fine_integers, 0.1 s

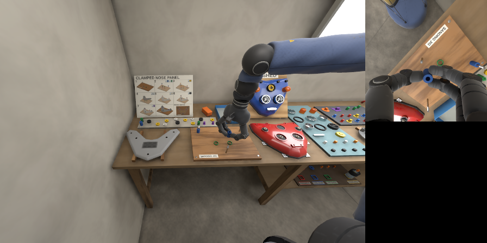R 547 -326 135, 1 1 -100, 84 54 1, 8, tips 0 -16 158, 15 14 159, -15 14 160. Base. Camera 139 -22 599, 76 -13 -64, -17 -99 0
54723,-32566,13538,15049,27489,187,785,0,-1626,15781,1517,1433,15944,-1517,1385,15984,0,0,0

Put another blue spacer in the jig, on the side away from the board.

53090,-32582,13710,14884,27655,39,422,0,-1421,15665,1517,1326,15920,-1517,1156,15896,-18,4,0
